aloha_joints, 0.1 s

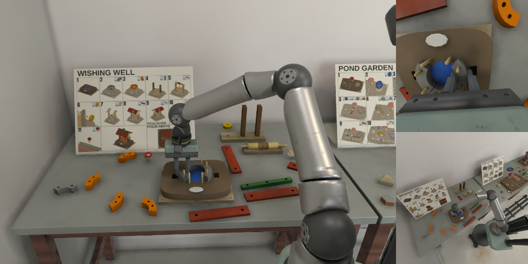R joints 61 45 58 99 -42 62 -108, 531 -193 955, 0 0 -100, 88 48 0, 25. Torso joints 519. Camera 71 585 1611, 40 -78 -48, -89 -45 -1
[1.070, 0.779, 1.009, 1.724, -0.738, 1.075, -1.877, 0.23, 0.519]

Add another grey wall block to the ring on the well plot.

[1.070, 0.778, 1.009, 1.724, -0.739, 1.075, -1.877, 0.33, 0.519]
